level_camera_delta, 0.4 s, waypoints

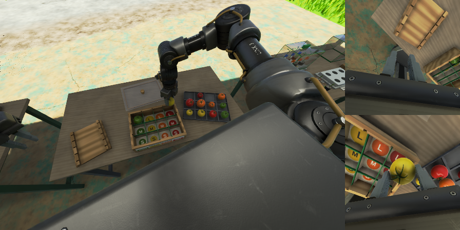R -17 560 436, 0 100 0, 48 0 88, 55. L -518 403 125, 0 100 0, 63 0 78, 26. Base. Head -28 59. Camera 710, 0 86 51, 100 0 0

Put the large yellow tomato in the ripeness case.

R359510439500500500496 L500500500 B500500500
